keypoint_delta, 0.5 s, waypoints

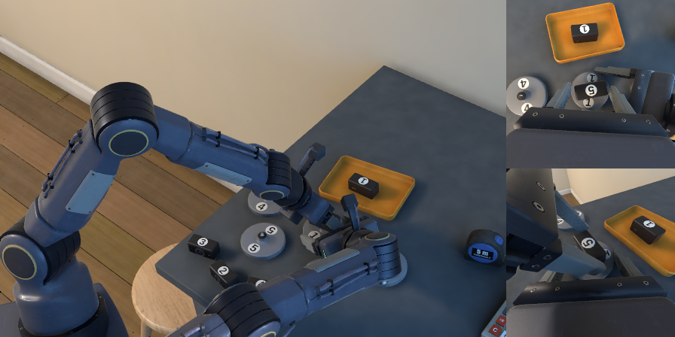R 11 1274 1094, -38 52 76, 89 0 45, 89. L 4 1238 1102, 38 87 32, 64 0 -77, 73. Camera 2162, -8 70 71, 99 11 0

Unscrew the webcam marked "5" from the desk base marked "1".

R500500501513499506486499492 L487495546457500389596501432
